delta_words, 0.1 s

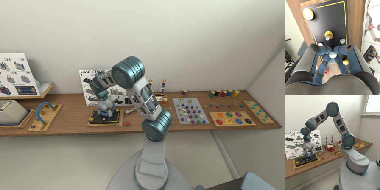R -246 676 491, 0 100 0, 81 0 59, 17, tips 0 -17 156, 18 0 156, 0 20 156, -18 0 157. Base. Head -43 45. Camera 742, 0 71 71, 100 0 0

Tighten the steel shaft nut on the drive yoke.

R right 1 away 1 tipaway 0 close 15t500506497i491500495m500491495r509500495 B500500500
